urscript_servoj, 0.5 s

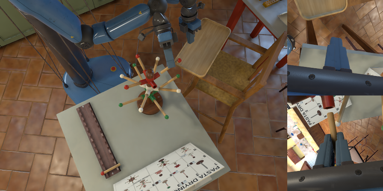R joints -27 17 100 -56 -99 -14, 575 -171 1101, 46 -69 -56, -14 57 -81, 10. L joints -14 25 80 6 -89 -111, 626 57 978, 25 -17 -95, 77 -56 30, 0. Torso joints 792. Base. Camera 620 -616 1859, -13 35 -93, 96 29 -3
servoj([-0.4683, 0.2884, 1.7393, -0.9834, -1.7284, -0.2506]) # right
rq_move(227) # right
servoj([-0.2436, 0.4432, 1.3890, 0.1003, -1.5454, -1.9400]) # left
rq_move(255) # left
set_torso([0.792])
set_base([0.000, 0.000, 0.0000])

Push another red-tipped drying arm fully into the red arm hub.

servoj([-0.4583, 0.2414, 1.7813, -0.9869, -1.7176, -0.2569]) # right
rq_move(240) # right
set_base([0.000, 0.000, -0.0001])
